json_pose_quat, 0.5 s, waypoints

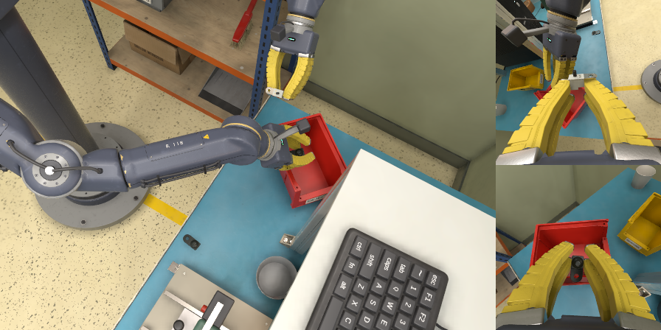R 850 47 156, 56 52 -65, 58 -80 -14, 18. L 747 111 247, 12 -72 -68, -97 6 -24, 16. Camera 832 -434 1012, -10 41 -91, 91 40 8
{"right": {"position": [0.850, 0.047, 0.156], "rotation": [0.187, -0.872, -0.252, -0.376], "gripper": 0.018}, "left": {"position": [0.747, 0.111, 0.247], "rotation": [0.204, 0.592, -0.699, 0.345], "gripper": 0.016}}

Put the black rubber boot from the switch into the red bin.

{"right": {"position": [0.867, 0.093, 0.106], "rotation": [0.135, -0.861, -0.305, -0.385], "gripper": 0.000}, "left": {"rotation": [0.206, 0.591, -0.700, 0.346], "gripper": 0.000}}
